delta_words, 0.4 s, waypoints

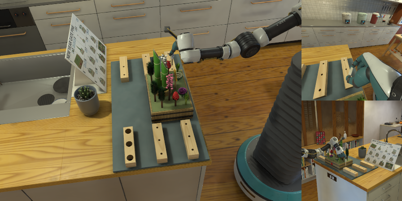R 64 881 1146, -45 87 22, 45 0 89, 13, tips 15 27 124, 15 66 125, 6 45 62, -10 43 56, -22 42 51. Base. Camera 1054, -4 74 67, 100 6 0

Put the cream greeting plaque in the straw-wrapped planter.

R right 6 up 96 near 58 ccw 16 close 13t501508498i501493498m500500500r500500500l500500500 B500500500
